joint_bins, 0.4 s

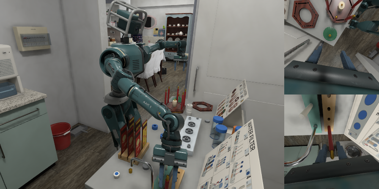R joints 87 54 -115 35 89 -62 69, 521 -680 951, 6 -41 -91, 99 14 0, 30. L joints 131 76 -119 120 -77 95 -38, 359 341 1113, 0 0 -100, -98 -18 0, 60. Torso joints 464. Base. Camera 592 -1092 1436, -35 86 -37, 93 38 1

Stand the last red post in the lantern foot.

128 128 128 128 128 128 128 0 128 128 128 128 128 128 128 140 128 128 128 128
